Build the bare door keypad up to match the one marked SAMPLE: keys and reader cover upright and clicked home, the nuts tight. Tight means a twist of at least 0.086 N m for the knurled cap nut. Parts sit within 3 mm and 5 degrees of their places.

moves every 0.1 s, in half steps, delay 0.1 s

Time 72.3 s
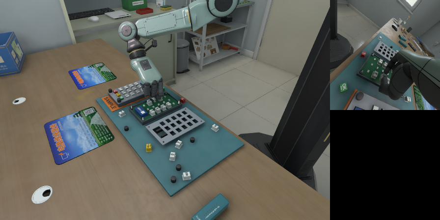C538 R487619422500600500552500415005t522538629i524571631m508554577r486551568e548534443

R498502499
hold
hold
R503502499500502504500
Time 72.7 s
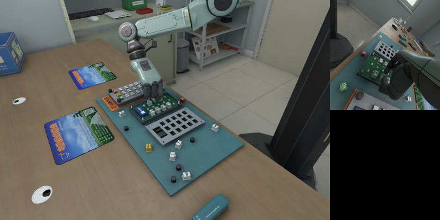C538 R487619422500600500552500414005t522538629i524571631m508554577r486551568e548534443

R506502499497502508500
R507504500
R503504499499502502500
R500506500
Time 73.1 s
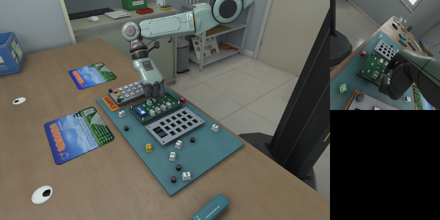C538 R488620422496600499551501414005t522538629i524571631m508554577r486551568e552539443

R500508500
R500508500
R500508500
R500510500
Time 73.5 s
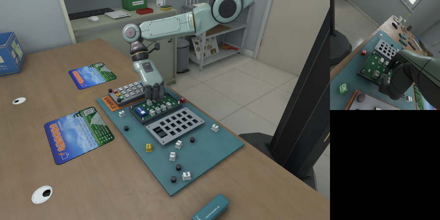C538 R488621422496600499550501414005t522538629i524571631m508554577r486551568e552539443

R500512500
R500512500
R502516501
hold
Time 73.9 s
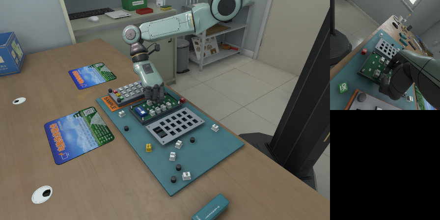C538 R487623422496600499550501414005t522538628i524571631m508554577r486551568e551537443

hold
R501508498t501503500i501496499
R503502499t500501500i500498500
R502500501t500499500i500501500
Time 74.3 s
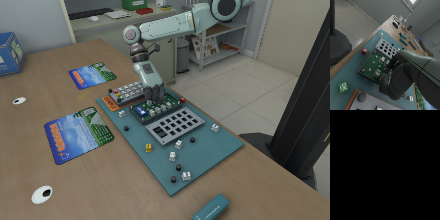C538 R487623422496600499550501414005t522538628i525571631m508554577r486551568e551537443

R500498500
R500490500t500499500i500502500
R500484500t500498500i499503500m500500501r500500501
R501486498i499504500m500499506r500498506
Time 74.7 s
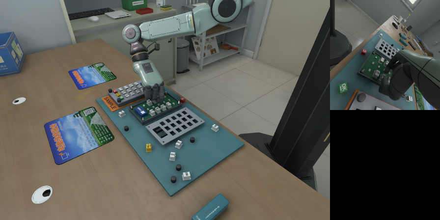C538 R487621422496600499550501414007t522537628i524572631m508554577r486551568e552539443

R503492492t500500501m500498509r501497508
R512496465501504498500m500499509r501498508
R522496434501510498500m500500506r500500505
R530498403500516500500r500500503
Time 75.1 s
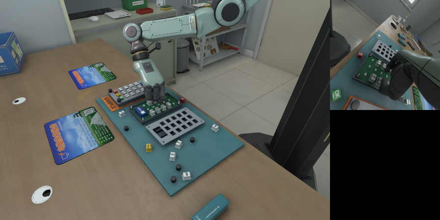C538 R489620416497600499548501412008t522537629i523576631m508552587r487548577e554541441

R536500386500518500500m499501502r500500502
R538500378499518497500
R537500377498518499500r500500501
R538502378498518499500m500500501
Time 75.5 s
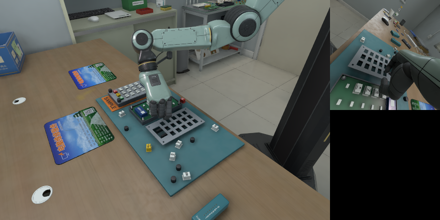C538 R496619391498600501536501407008t522537629i523576631m508553589r487548579e565551432

R538500378498520499500
R538500375498520499500
R538500375498518499500
R537500377498518499500
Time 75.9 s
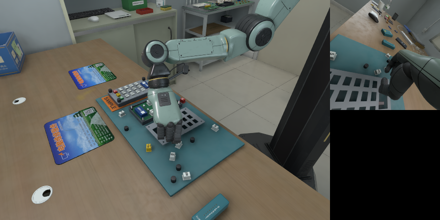C538 R505619364499600501522502402008t522537629i523576631m508552590r487548580e573556421

R536500381496518500500
R533506393496518500500
R526512413497514501500
R514518447497508501500
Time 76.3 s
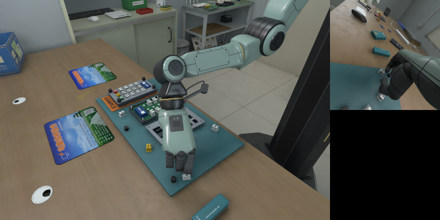C538 R512620339500600501509501400008t522537629i523576631m508552590r487548580e578556412

R505524480
R499522497
R499514502
hold
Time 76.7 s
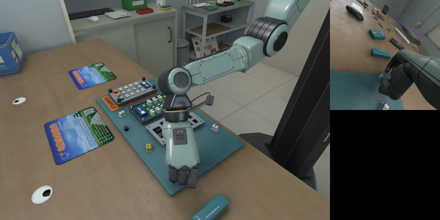C538 R513625334500600500507500400008t522537629i523576631m508552590r487548580e578555408

R500502500
hold
hold
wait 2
Rt500503500i500496500
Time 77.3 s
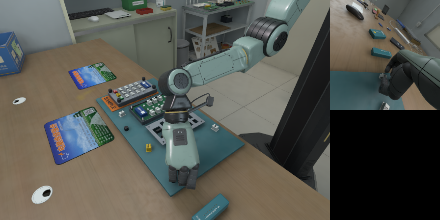C538 R513625334500600500507500400008t522537629i523576631m508552590r487548580e578555409

Rt500504500i500495500
Ri501495500
Ri501494500
Rt500502500i501494500
Rt500503500i500494500
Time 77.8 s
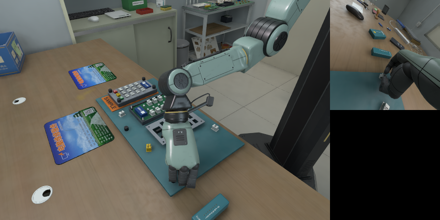C538 R513625334500600500507500400002t522541629i524571631m508552590r487548580e578555409

Rt500499499i500499499
Rt501502498i501497497m500500498r500500499
Rt501504497i501496496m500500496r500500496
Ri501496498
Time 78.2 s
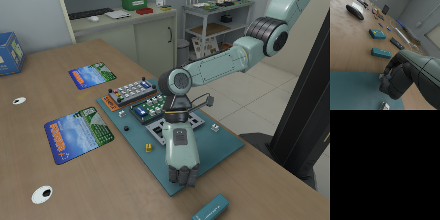C538 R513625334500600500507500400001t522540629i525568631m508553589r487548579e578555409

R500494500m500500496r500500496
R500482500m500500496r500500497
R500470504500502500500m500500496r500500497
R496462514500506500500m500500496r500501497
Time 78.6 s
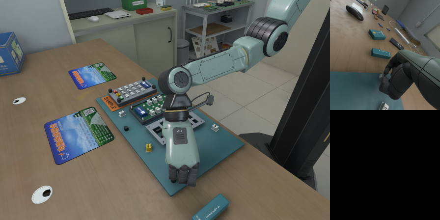C538 R513624334500600500507500400001t522540629i525568631m508553584r487548574e579555409

R488464542500516500500
R478476581501530498500m500500496r500501497
R469488610501542498500
R465496624500546500500
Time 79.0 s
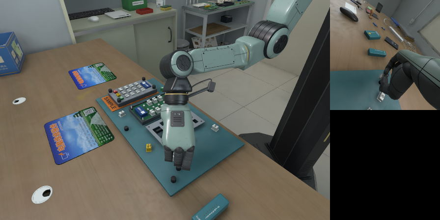C538 R511616344500600500494500400001t522540629i525568631m508553579r487549571e583560415

R465500629500548500500t501505498m500501499r500501498
R465502629503548499500
R464504630503550499500
R464502630503550499500
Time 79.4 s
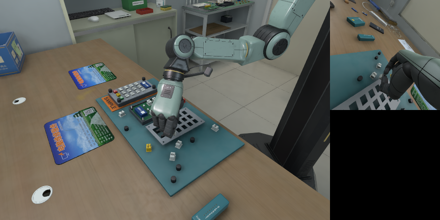C538 R503615372500600499459499409001t522540629i525568631m508553577r487550568e593567428

R464502630502548501500
R465502629502548501500
R467504621503546499500
R472506605503540499500
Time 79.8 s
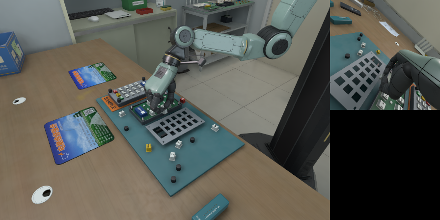C538 R496616400500600499428499430001t522540629i525568631m508554577r487550568e599569436

R479510576502528501500
R488514538502514501500
R496514510
R500512500
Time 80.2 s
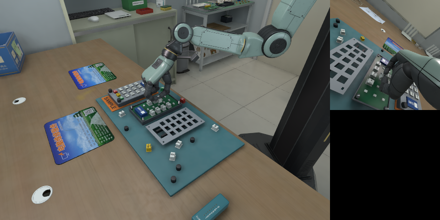C538 R492618417500600499415499447001t522540629i525568631m508554577r487550568e600570439

R500508500
R500504500502500501500
hold
hold
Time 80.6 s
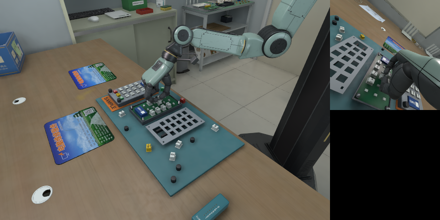C538 R491619417500600500415500448001t522540629i525568631m508554577r487550568e600570439

hold
R500504500499504497500
R498508499500506496500
R498508499
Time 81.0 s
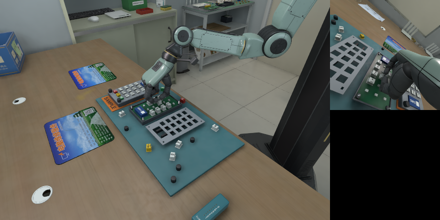C538 R492620417501600500414501449001t522540629i525568631m508554577r487550568e600570439

R500506500
R500506500500502500500
R500508500
R500510500
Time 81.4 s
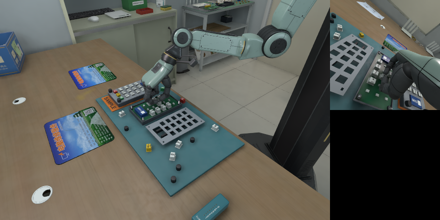C538 R491622417502600500413502451001t522540629i525568631m508554577r487550568e600570439

R500512500
R500514500
R502518501
hold
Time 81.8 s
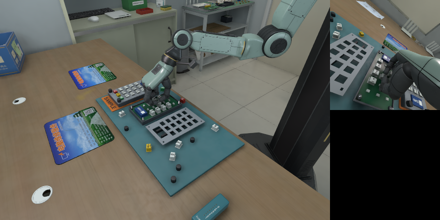C538 R491623417501600500413501451001t522540628i525568631m508554577r487550568e600570439

hold
R500508500t501503500i500497499r500501500
R501502498t500501500i500499500r500501500
R500500500t500499500i500501500r500499500
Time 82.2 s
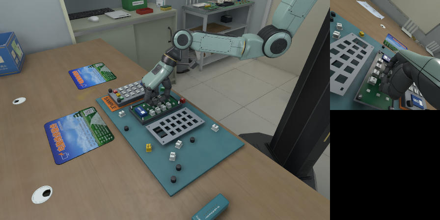C538 R491623417501600500413501451002t522540628i525568631m508554577r487551568e600570439

R500496500r500499500
R500490500t500499500i500502500
R503486499t500497500i499505500m500499503r500499503
R510488495500498500500t500498500i499505500m500499507r500499506
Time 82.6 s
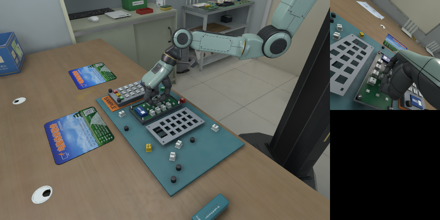C538 R491621417502600500413501451003t522539628i525570631m508554577r487550568e600570439

R523490486t500499501m500500507r500499507
R550494470500496500500t500501501m500500507r500499507
R576496453500492500500m500500506r500499505
R591498444500492500500m500499504r500500504
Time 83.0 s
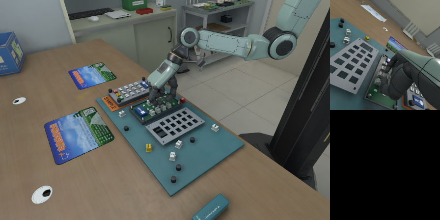C538 R499620412501600500414501448006t522538629i524574631m508553586r487548577e605571438

R596500440500492500500m500500502
R595502439500490500500m500500501
R594502440498490499500
R595500441497492501500
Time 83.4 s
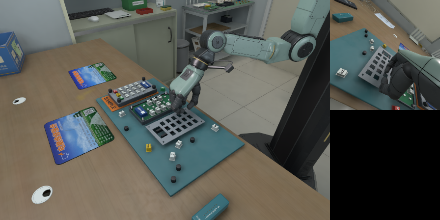C538 R520619398500600501418501443006t522538629i524574631m508552589r487549580e623574438

R593502442497492501500
R583508450498492499500
R567512457498492499500
R539518475
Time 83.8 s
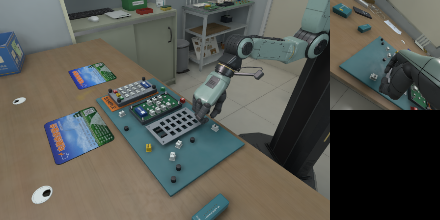C538 R539620386499600500422500438006t522538629i524574631m508552589r487549580e637574443

R515524491
R501522498
R500516500
R500508500
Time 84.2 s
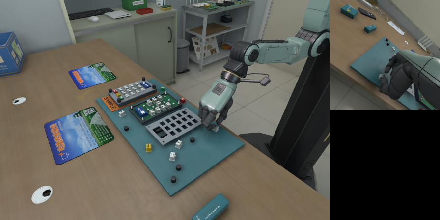C538 R543625384500600500422500437006t522538629i524574631m508552589r487549580e640573445

hold
hold
Rt500501500i500498500
Rt500505500i500495500
hold
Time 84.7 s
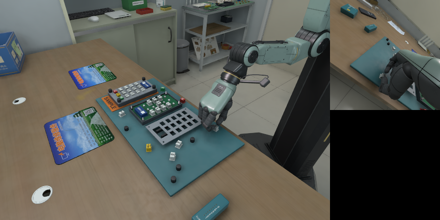C538 R543625384500600500422500437005t522539629i524573631m508552589r487549580e640573445

Ri500495500
Rt500499500i500498500
Rt500500499i500498499r500500499
Rt501503498i501497498m500500496r500500496
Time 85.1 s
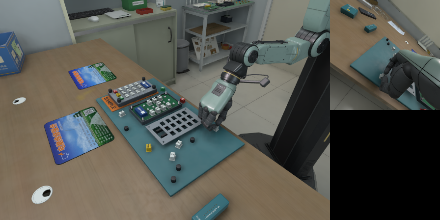C538 R543625384500600500422500437000t522542629i524569631m508552589r487549580e640573445

hold
R500498500t501505498i501496498m500500496r500500496
R500488500m500500496r500500497
R499476502m500500496r500500497
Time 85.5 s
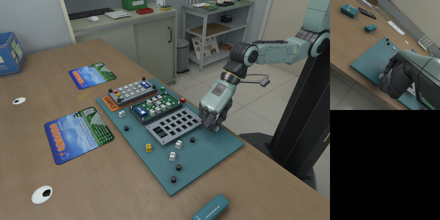C538 R543625384500600500422500437000t522542629i525569631m508552585r487549575e640573445

R492466505m500500496r500501497
R480460509
R449468525500504500500m500500496r500501497
R416482540501506498500
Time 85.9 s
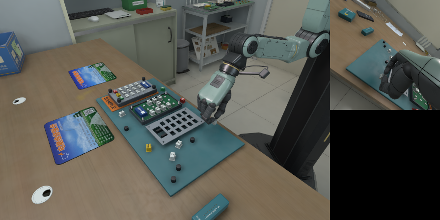C538 R539617385500600500422499437000t522542629i525569631m508552580r487550572e638573444

R401494549501506498500m500501497r500501497
R395498552502508501500
R393498554502508501500
R393498554502508501500
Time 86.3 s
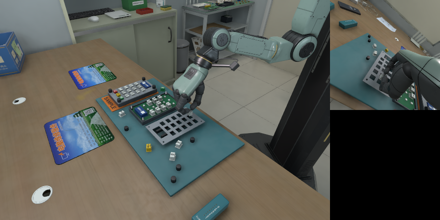C538 R517616397500600500419500442001t522542629i525569631m508553577r487551568e624574438

R393498554502508501500
R396500553502508501500
R408502546501506503500
R425506538501506503500
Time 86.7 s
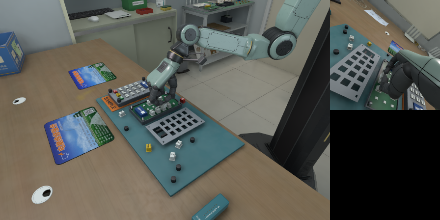C538 R495616409501600500416501446001t522542629i525569631m508553577r487551568e604571437

R456510522
R484514507
R498512499
R503510499
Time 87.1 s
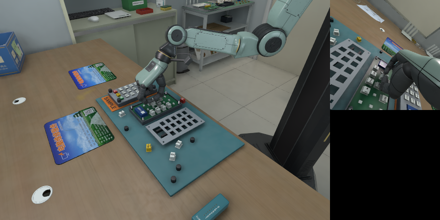C538 R486618413501600500415500448001t522542629i525569631m508553577r487551568e595568438

hold
hold
hold
R498500499490502494500
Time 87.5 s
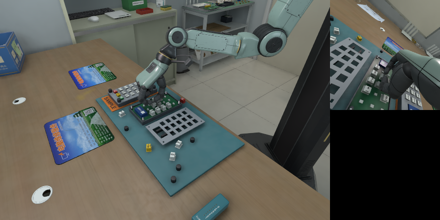C538 R486619413500600500415500448001t522542629i525569631m508553577r487551568e595568438

R497500501482502487500
R496502502479502485500
R499502502479502485500
R499504502486502492500
